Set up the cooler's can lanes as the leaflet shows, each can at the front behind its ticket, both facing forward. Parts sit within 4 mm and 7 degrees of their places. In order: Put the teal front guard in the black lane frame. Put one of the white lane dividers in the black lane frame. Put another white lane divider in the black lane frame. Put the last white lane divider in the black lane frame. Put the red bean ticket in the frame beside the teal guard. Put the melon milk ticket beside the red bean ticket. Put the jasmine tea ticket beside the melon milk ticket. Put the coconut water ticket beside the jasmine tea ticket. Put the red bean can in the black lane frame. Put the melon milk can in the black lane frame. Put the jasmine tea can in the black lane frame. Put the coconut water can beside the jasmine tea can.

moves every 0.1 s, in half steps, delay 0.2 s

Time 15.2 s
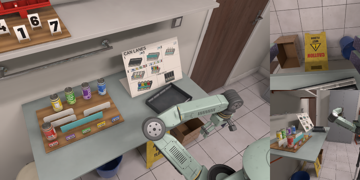C546 R615713386500600500409500458120e531673362

hold
B503502502
B510507508
B520513516
B530520524
B538526530
B544531536
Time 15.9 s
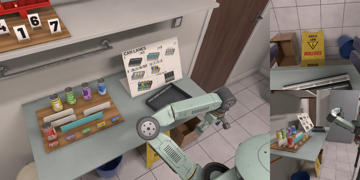C546 R605713389499600500411500455120e524673362

B550535541
B553537543
B554538544
B553538544
B551536543
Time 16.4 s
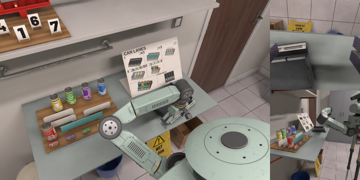C546 R560714400500600500418500443120e486673362

B547532539
B541528533
B533523527
B523516519
B514509512
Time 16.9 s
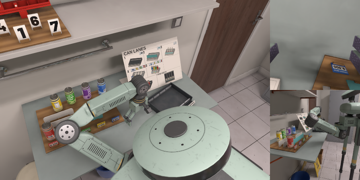C546 R513714405500600500427500432120e444673356

hold
hold
hold
hold
hold
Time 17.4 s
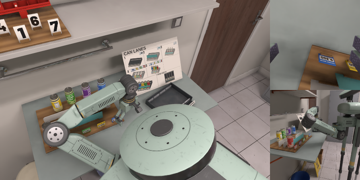C546 R505713404500600500429500430120e433673353

E496501
E476505
E446512
E415519
E398523
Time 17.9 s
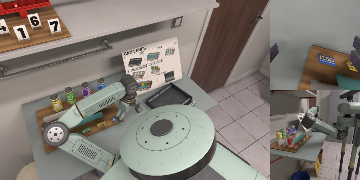C546 R504713405500600500429500430120e433673353

E400522
E423517
hold
hold
hold
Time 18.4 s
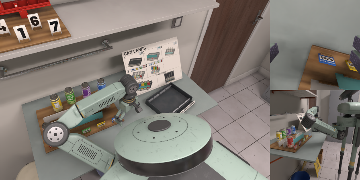C546 R504713405500600500429500430120e433673353

hold
hold
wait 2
R479496498500492500460
R458490497500482500460
R443488497500474500460
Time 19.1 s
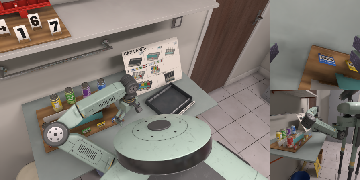C546 R504713405500600500429500429120e433673353

R437488497500468500460
R438488495500464500460
R441486496500464500460
R446488496500466500460
R448490497499464502460
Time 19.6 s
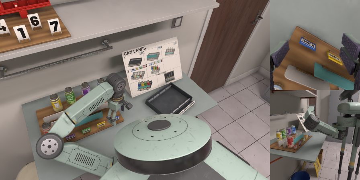C546 R488710404500600500451500413087e430675341

R449492498499464502460
R449494498500466500461
R448496497500466500500
R449496498499466502500
R451496500499464502500e508486469
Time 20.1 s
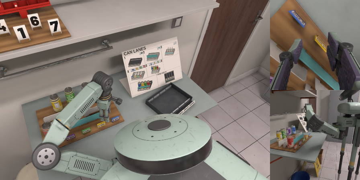C546 R474708403501600500482500402041e430674330

R449498499500464500500
R446498501502464501500
R446500501502466501500
R444502500500466500500
R442502501499466502500
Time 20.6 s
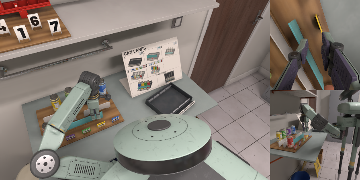C546 R460707403500600500515500401025e431672322

R437502501499466502500
R437504501500470500500
R450510502500476500500
R468514500500486500500
R485508501501494503500
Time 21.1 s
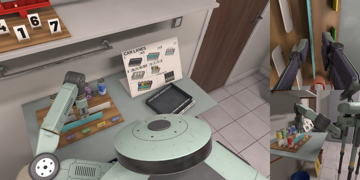C546 R444708403501600500544499410025e432672318

hold
R500500500
hold
hold
hold
hold
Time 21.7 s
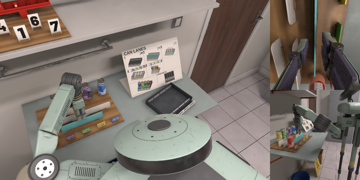C546 R441710403500600500548500412025e431672317

R503500499
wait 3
R499518502
R501536503499500497500
R501548503
R499548502
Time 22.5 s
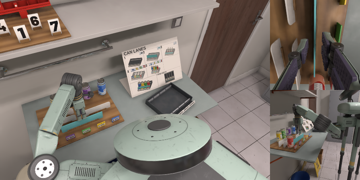C546 R441711403499600500548500412025e431673316

R499546502
R499538502
R500522500
hold
hold
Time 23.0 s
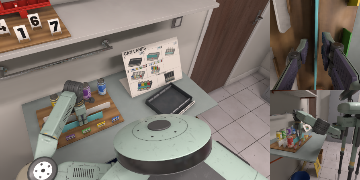C546 R441723404501600500548499412025e429678316

R500500500500500500476
hold
hold
hold
hold
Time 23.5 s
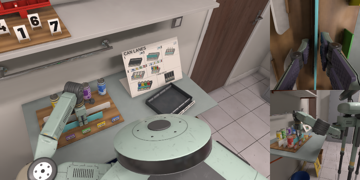C546 R441724404501600500548499412016e429679316

hold
hold
hold
hold
hold
R500482500
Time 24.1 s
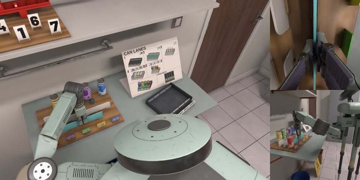C546 R442724404501600499548499412003e429679316

R502466501
R516456504
R533458509500498500500
R562460518500498500500e514460525
R588464523500496500500e515460538
